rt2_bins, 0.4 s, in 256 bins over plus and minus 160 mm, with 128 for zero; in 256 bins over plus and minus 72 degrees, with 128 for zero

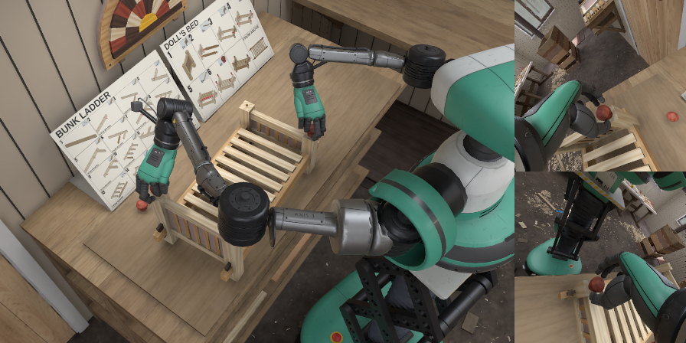R 442 8 215, -1 1 -100, -94 35 1, 39, tips 15 20 125, 23 74 126, 6 74 125, -10 40 66, -21 39 59. L 517 478 279, 0 0 -100, 34 -94 0, 40, tips 15 -20 124, 23 -74 126, 6 -74 126, -10 -40 66, -22 -39 59. Base. Camera -172 722 1320, 44 -37 -82, -64 -77 0

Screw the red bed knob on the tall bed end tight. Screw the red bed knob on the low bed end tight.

0 128 128 128 127 128 127 186 128 128 128 128 121 128 128 123 128 128 128 128 128 128 128 128 128 129 128 128 127 182 128 129 128 128 134 128 128 134 128 128 128 128 128 128 128 128 128 128
